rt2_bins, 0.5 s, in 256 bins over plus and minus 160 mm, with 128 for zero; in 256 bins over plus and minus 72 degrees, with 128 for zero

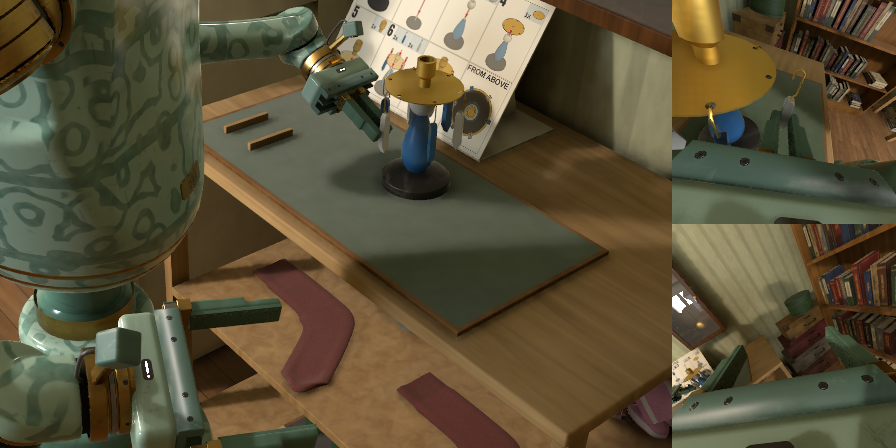R 359 -391 1085, 87 49 -7, 46 -85 -25, 110. L 302 418 858, 75 -51 -42, -54 -84 3, 13. Base. Camera 513 -1008 1656, -15 81 -56, 98 21 4

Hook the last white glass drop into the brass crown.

0 128 128 128 128 128 128 0 131 131 128 127 128 129 254 128 128 128
